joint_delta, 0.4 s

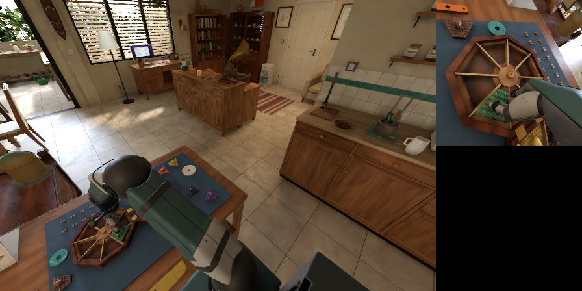R joints -19 47 90 37 -7, 558 181 900, -47 -23 -85, 77 36 -52, 0, tips 50 40 119, 20 47 121, 5 40 64. Torso joints 685. Base. Camera 2 113 1650, 57 -55 -61, -70 -72 0

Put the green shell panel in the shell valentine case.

R499509501490501500t496501501i500499499m500500500 B500500500
